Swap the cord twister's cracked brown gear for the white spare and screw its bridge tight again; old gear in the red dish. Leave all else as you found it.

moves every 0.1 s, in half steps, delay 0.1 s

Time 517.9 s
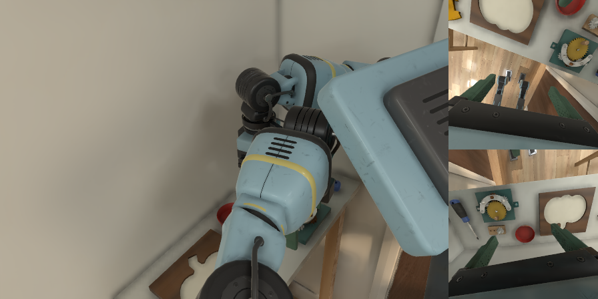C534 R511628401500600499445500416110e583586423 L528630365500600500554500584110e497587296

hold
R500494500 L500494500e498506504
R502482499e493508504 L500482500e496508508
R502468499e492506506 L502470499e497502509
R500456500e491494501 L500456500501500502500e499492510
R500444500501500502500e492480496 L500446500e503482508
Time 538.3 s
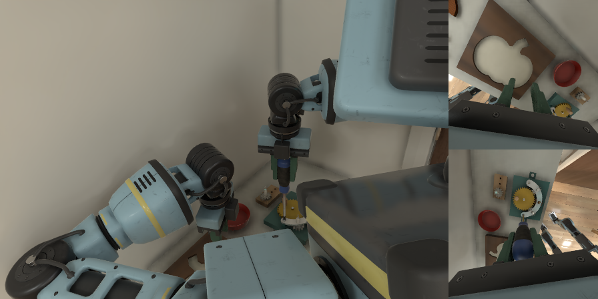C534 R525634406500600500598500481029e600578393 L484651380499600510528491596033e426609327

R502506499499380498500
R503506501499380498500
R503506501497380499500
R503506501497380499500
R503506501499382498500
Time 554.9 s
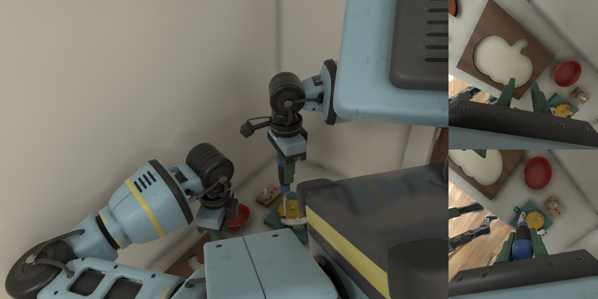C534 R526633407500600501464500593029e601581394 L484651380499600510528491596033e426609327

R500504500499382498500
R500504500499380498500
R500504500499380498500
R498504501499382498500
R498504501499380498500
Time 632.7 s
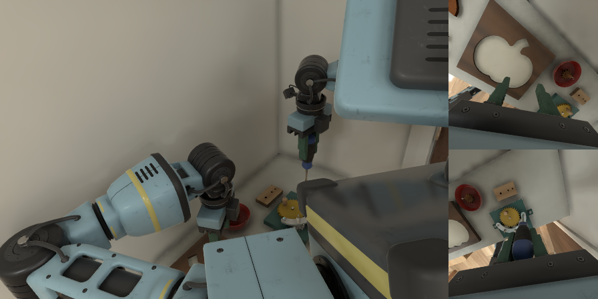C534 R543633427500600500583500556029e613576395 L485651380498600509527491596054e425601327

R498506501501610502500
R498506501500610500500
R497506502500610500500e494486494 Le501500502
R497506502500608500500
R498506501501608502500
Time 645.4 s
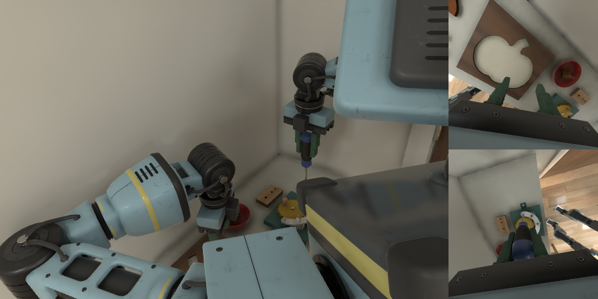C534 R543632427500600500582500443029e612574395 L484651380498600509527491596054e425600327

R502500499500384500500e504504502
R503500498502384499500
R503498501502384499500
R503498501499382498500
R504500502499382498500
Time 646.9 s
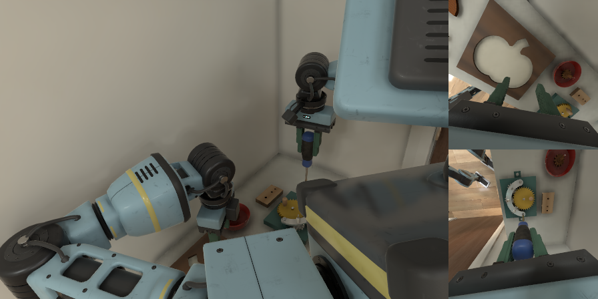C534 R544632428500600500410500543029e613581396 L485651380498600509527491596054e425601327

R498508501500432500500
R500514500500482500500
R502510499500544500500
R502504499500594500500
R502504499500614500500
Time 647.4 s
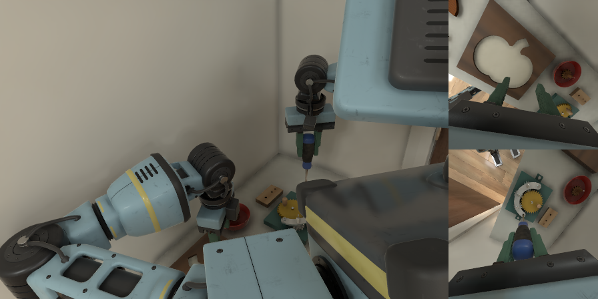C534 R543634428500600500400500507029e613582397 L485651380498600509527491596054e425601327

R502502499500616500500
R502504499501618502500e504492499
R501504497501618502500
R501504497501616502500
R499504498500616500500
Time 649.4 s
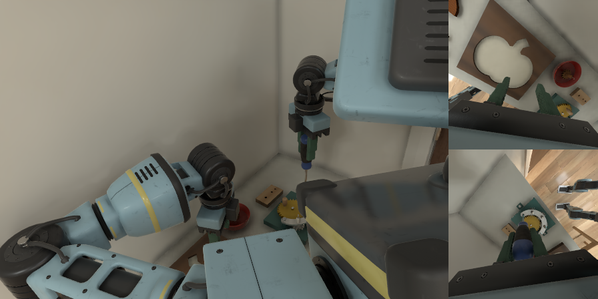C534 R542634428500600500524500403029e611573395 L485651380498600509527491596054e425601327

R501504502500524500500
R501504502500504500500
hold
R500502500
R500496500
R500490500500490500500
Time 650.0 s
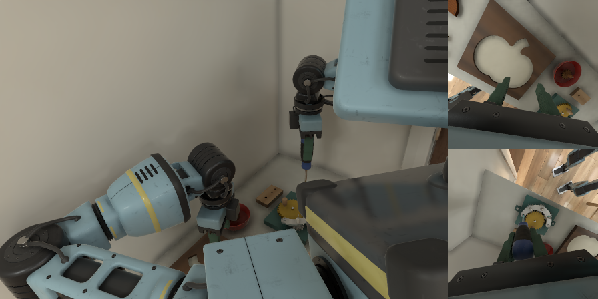C534 R542634428500600500493500400029e611572394 L485651380498600509527491596054e425601327

R500488500500450500500
R501494497502406499500
R501500497501388497500
R501500497499384498500
R501500497499384498500e503504501
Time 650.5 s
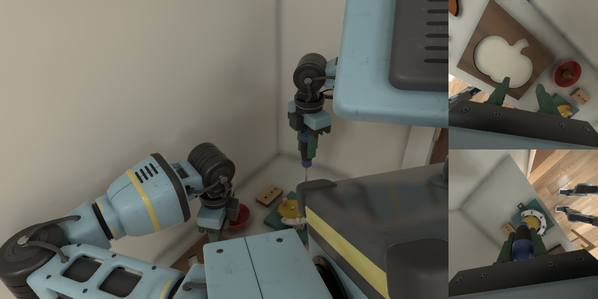C534 R543632428500600500549500413029e612573395 L485651380498600509527491596054e425601327

R502500499500384500500
R502498499500382500500
R502500499500382500500
R502500499500384500500
R502500499499384498500
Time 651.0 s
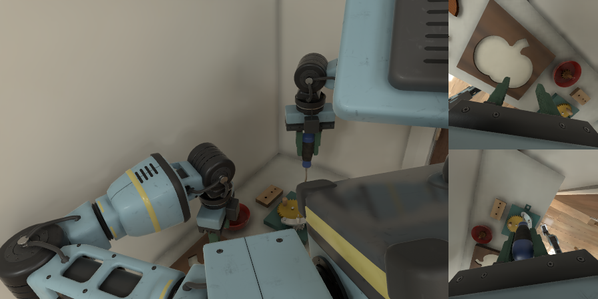C534 R543632427500600500600500505029e613576395 L485651380498600509527491596054e425601327

R503500501499382498500
R503498501500382500500
R504500502500384500500
R502500503500384500500
R499500503500382500500
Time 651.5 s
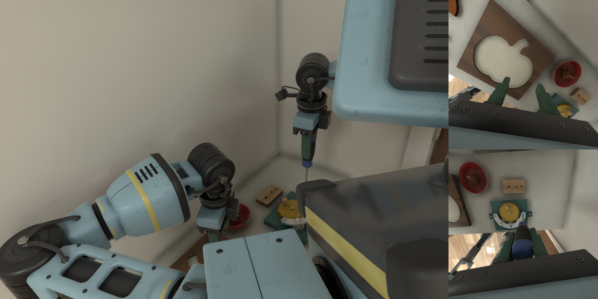C534 R544632427500600500541500591029e614579396 L485651380498600509527491596054e425601327

R499500503501382497500
R501500502501384497500
R499500503500384500500e500500500
R499500503500382500500
R498498501499382498500
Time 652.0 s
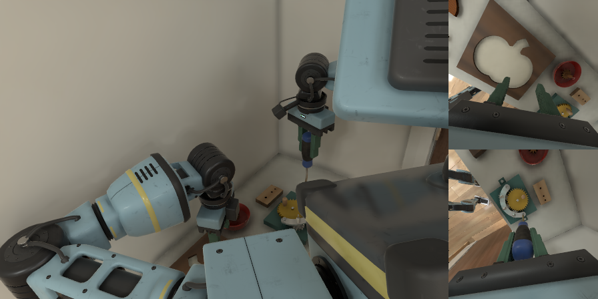C534 R544632428500600500437500578029e614581396 L484651380498600509527491596054e425601327

R498500501499384498500
R497500502500392500500
R498508501500432500500
R500514500500484500500
R502510499500544500500
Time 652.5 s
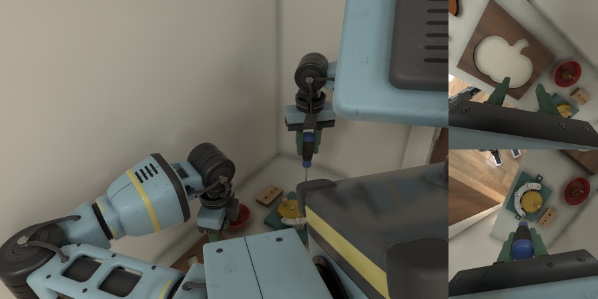C534 R543633429500600500400500494029e613582397 L485651380498600509527491596054e425601327

R502504499500592500500
R502502499500614500500
R502502499500618500500
R503502498500616500500e506492498
R502504496501616502500
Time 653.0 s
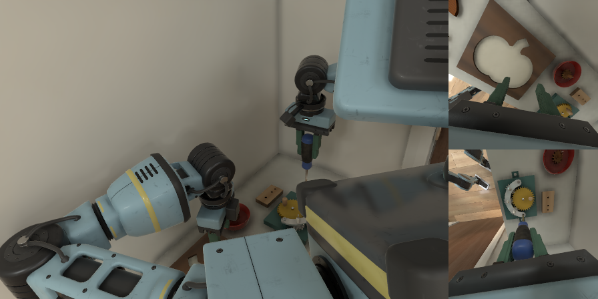C534 R544634428500600500425500566029e613582397 L485651380498600509527491596054e425601327

R501504497500618500500
R499502498500618500500
R499504498500616500500
R498504497501616502500e499486498
R498504497501618502500
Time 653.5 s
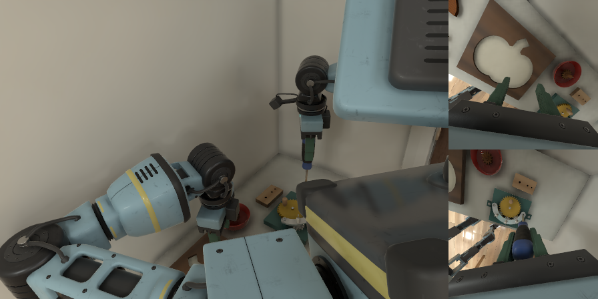C534 R544634428500600500525500597029e614580396 L485651380498600509527491596054e425601327

R497504499500618500500
R496504501500616500500
R497504499500616500500
R497504499501618502500
R498504501501618502500
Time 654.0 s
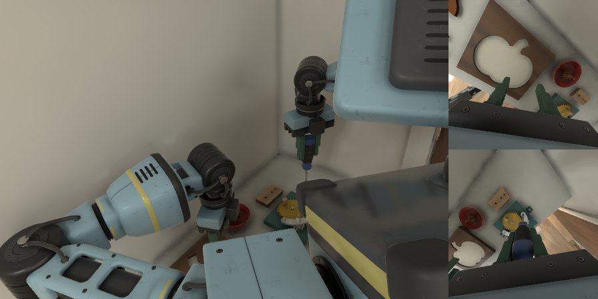C534 R543634427500600500598500522029e613577396 L484651380498600509527491596054e425601327

R497504502501616502500
R497504502500616500500
R498504504500618500500
R498504504500618500500e495486496
R499504503501616502500
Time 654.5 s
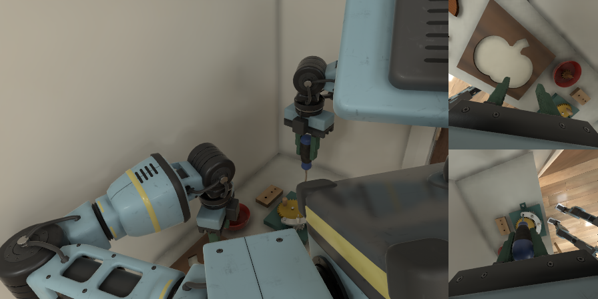C534 R543634427500600500571500430029e612575395 L485651380498600509527491596054e425601327

R499504503502608499500
R499504503500568500500
R501504502500524500500
hold
hold
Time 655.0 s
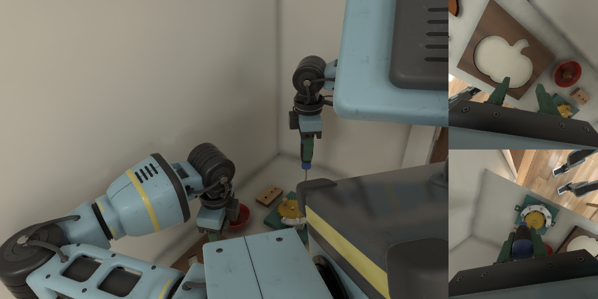C534 R542634428500600500494500400029e611573394 L484651380498600509527491596054e425600327

R500496500
R500488500502492499500
R499488498502450499500
R499494498500406500500
R501500497499386498500
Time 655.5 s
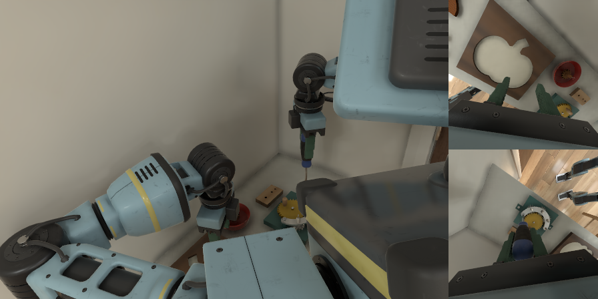C534 R542632428500600500519500402029e612572394 L485651380498600509527491596054e425600327

R501500497499384498500
R501500497500384500500
R502500499500384500500
R502500499502382499500
R502498499502382499500
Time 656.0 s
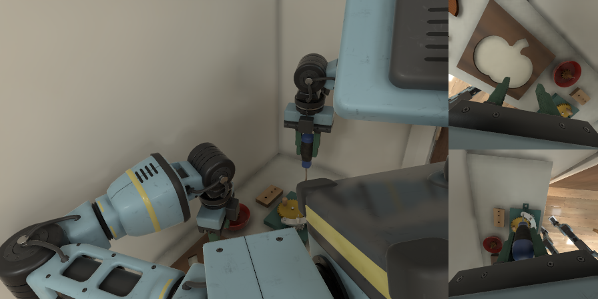C534 R543632427500600500596500472029e613576395 L485651380498600509527491596054e425600327

R502500499499384498500
R503500501499384498500
R503500501500382500500
R503498501500382500500
R503500501499384498500e498502501
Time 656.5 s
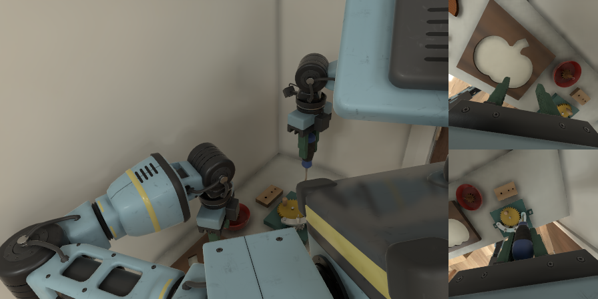C534 R543632427500600500568500573029e614579396 L485651380498600509527491596054e425600327

R501500502499384498500
R499500503500382500500
R501498504500382500500
R501500502499384498500
R499500503499384498500
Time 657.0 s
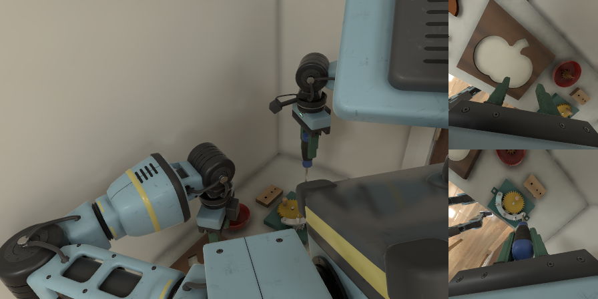C534 R544632428500600500465500594029e614580396 L485651380498600509527491596054e425601327

R499500503500382500500
R498500501500382500500
R498500501500384500500
R498502501499392498500
R498508501502432499500
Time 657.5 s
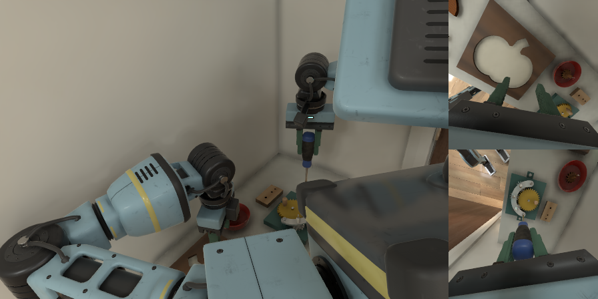C534 R543632428500600500401500513029e613582397 L485651380498600509527491596054e425601327

R498512501500482500500
R502508499500542500500
R502504499500590500500e502492499
R503502498500610500500
R502502499500614500500
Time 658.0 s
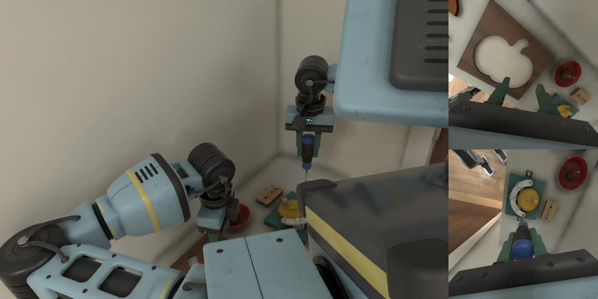C534 R543634428500600500407500536029e613583397 L485651380498600509527491596054e425601327

R502502499500614500500
R501502497500614500500
R501502497501612502500
R501502497501612502500
R499502498501614502500e502492499
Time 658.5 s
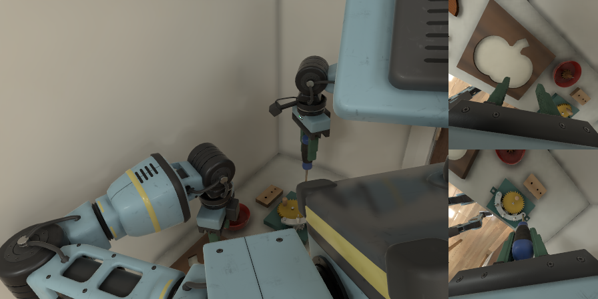C534 R544634428500600500487500599029e614581397 L485651380498600509527491596054e425601327

R499502498500614500500
R499502498500612500500
R499502498501612502500
R497502499501614502500e501490497
R497502499501616502500
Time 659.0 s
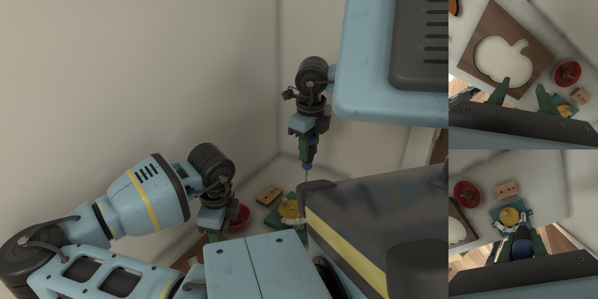C534 R543634427500600500580500560029e614580396 L485651380498600509527491596054e425601327

R496502501500616500500
R497502502500610500500
R498502501501592502500
R499502503501572502500
R499502503500562500500
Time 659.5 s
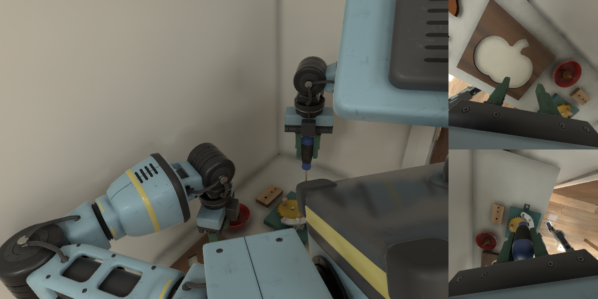C534 R543634427500600500596500472030e613578396 L484651380498600509527491596054e425601327

R499502503500556500500e498488497
R498502501500536500500
hold
R500502500
hold
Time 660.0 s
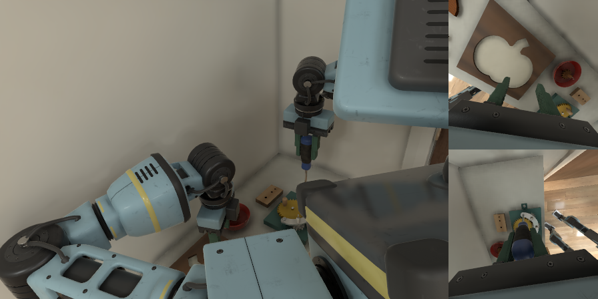C534 R543634427501600500583499444029e612576395 L485651380498600509527491596054e425601327

hold
R500502500500496500500
R500500500500488500500
R500486500
R500474500500492500500
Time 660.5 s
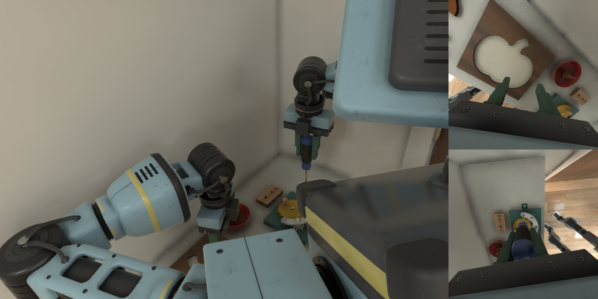C534 R543634427500600500585500448029e612576395 L485651380498600509527491596054e425601327

R500474500500478500500
R500482500500456500500
R498484501500430500500
R497484499500410500500
R497486495500402500500
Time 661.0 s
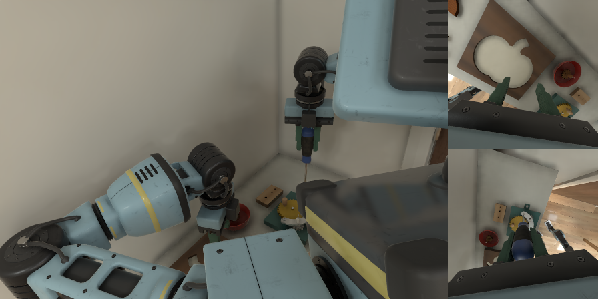C534 R543628428500600500599500486029e612574395 L485651380498600509527491596054e425601327

R494486492500400500500
R488492486499396498500
R481496479499394498500
R477500477500394500500
R478498474500394500500
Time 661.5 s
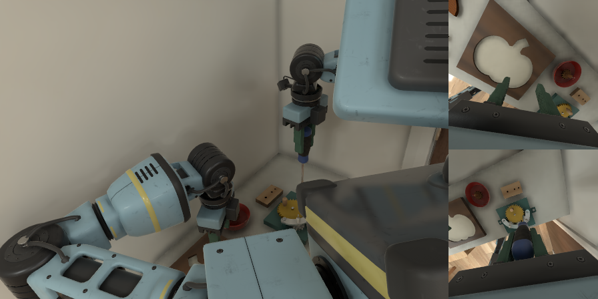C534 R539626424500600500567500574029e610575395 L484651380498600509527491596054e425601327

R477500472500392500500
R474500472500392500500
R474500472500392500500
R475498473500394500500
R477498472499394498500
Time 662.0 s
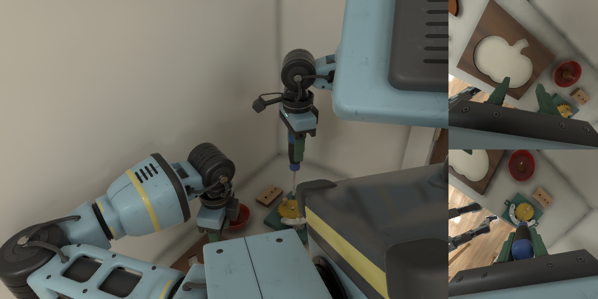C534 R533626416500600500472500596029e607577394 L485651380498600509527491596054e425601327

R477500472501392497500
R478500474500392500500
R480500477500392500500
R483500482500394500500
R485502484499394498500e489502495
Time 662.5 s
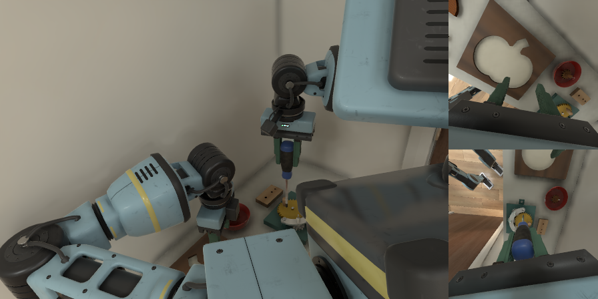C534 R527625410500600500404500528029e602579393 L485651380498600509527491596054e425601327

R490506488499392498500e491500497
R496510493500392500500
R498512497500392500500
R500512500500396500500
R500510500502416499500
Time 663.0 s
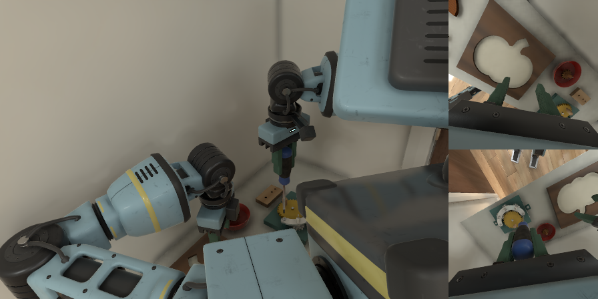C534 R525628407500600500426500433029e600581393 L485651380498600509527491596054e425601327

R500508500502440499500
R500504500499466498500
hold
hold
R500500500
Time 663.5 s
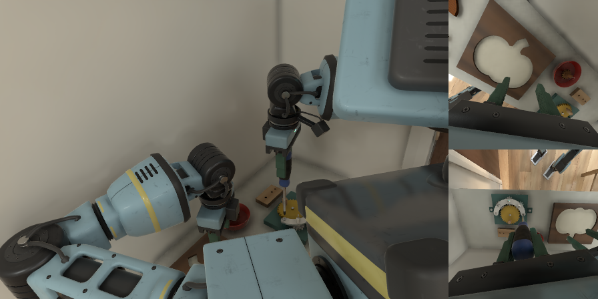C534 R525629407500600500456500410029e600582393 L485651380498600509527491596054e425601327

R500500500500506500500
R500502500501540502500
R501504502501574502500
R501506502500590500500
R502506499500592500500
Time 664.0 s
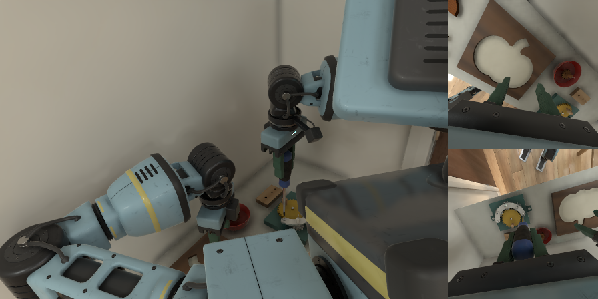C534 R525630408500600500426500432029e600583393 L485651380498600509527491596054e425601327

R502506499500592500500
R503504501501594502500
R501504502501594502500
R502506499498586501500
R499510498498554501500
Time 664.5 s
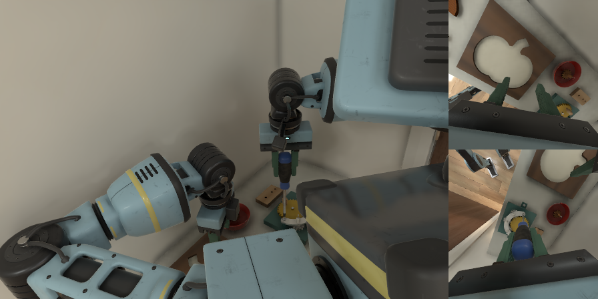C534 R525632408500600500401500513029e601582394 L485651380498600509527491596054e425601327

R500514500500526500500
R500510500500550500500
R502506499501588502500
R502506499501608502500
R500506500500612500500e503488498
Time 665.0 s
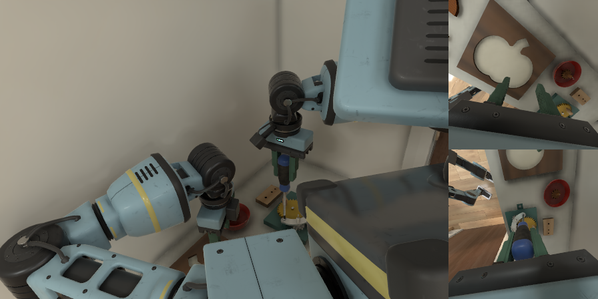C534 R526633407500600500426500567029e601583394 L485651379498600509527491596054e425601327

R499506498500612500500
R499506498501612502500
R499506498501612502500
R500506500499614503500
R497506499499614503500
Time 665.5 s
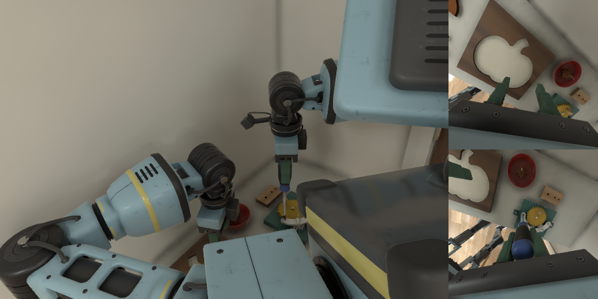C534 R526633407500600500522500598029e601580393 L485651379498600509527491596054e425601327

R497506499501612502500
R497506499501612502500
R497506499501612502500
R498506501499612503500
R497506502499612503500
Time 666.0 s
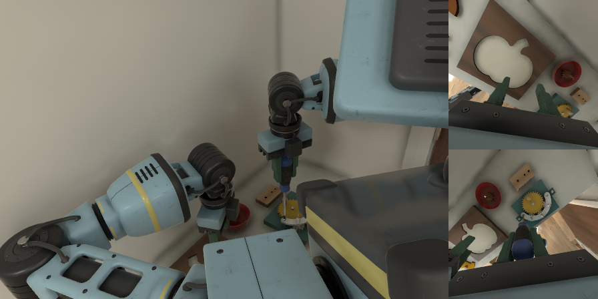C534 R525633406500600500596500529029e601578393 L485651379498600509527491596054e425601327

R497506502501612502500
R497506502501612502500e498486497
R498506501501614502500
R498506501501614502500
R499506503501612502500
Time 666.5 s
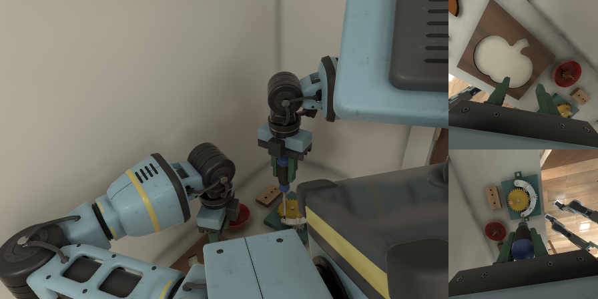C534 R525633407500600500572500431029e600575392 L485651380498600509527491596054e425601327

R499506503501604502500
R499506503500566500500
R498506501500524500500
hold
hold
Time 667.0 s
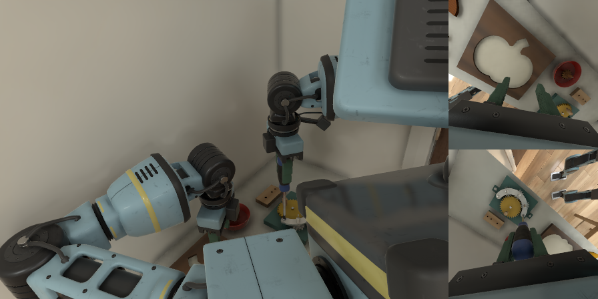C534 R525633407500600500519500402029e600573391 L485651380498600509527491596054e425601327

R500498500
R500490500500490500500
R500488500500450500500
R500494500500408500500
R501500497500388500500
R501500497502384499500
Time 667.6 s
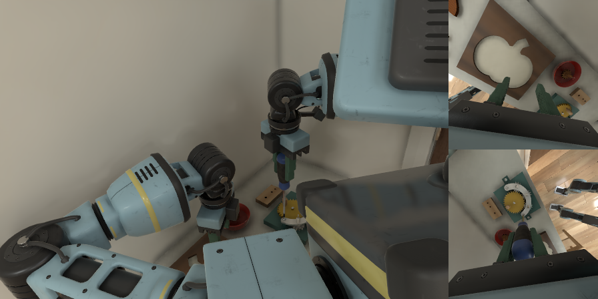C534 R525632407500600500561500421029e600574392 L485651380498600509527491596054e425601327

R500500500502384499500
R502500499499384498500
R503500501499384498500
R503500501500382500500
R500500500500382500500
